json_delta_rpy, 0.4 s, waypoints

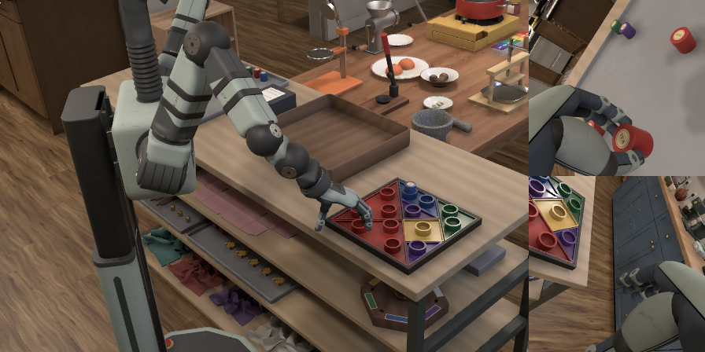R 433 -357 204, 0 0 -100, 100 0 0, 81, tips 13 -10 103, 18 89 104, 3 90 105, -11 90 102. L 101 736 98, -1 0 -100, 44 -90 0, 23, tips 12 -20 104, 21 -55 106, 5 -56 105, -8 -34 49. Base. Camera 225 -1462 1039, 4 85 -53, 99 -10 -9

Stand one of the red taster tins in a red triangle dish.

{"right": {"position": {"x": -0.2, "y": 0.1, "z": 0.2}, "rotation": {"roll": 0.1, "pitch": -0.1, "yaw": 0.0}}, "left": {"position": {"x": 84.4, "y": -51.3, "z": 13.1}, "rotation": {"roll": -0.4, "pitch": 0.0, "yaw": -15.4}, "grip": 0.11, "thumb": {"thumb_x": 2.0, "thumb_y": -15.8, "thumb_z": -3.9}, "index": {"index_x": -1.8, "index_y": 10.0, "index_z": -3.0}, "middle": {"middle_x": 0.0, "middle_y": 5.6, "middle_z": -2.0}, "ring": {"ring_x": 0.0, "ring_y": -1.0, "ring_z": -1.6}}, "base": {"forward": 0.1, "left": -0.2, "turn_left": 0.0}}
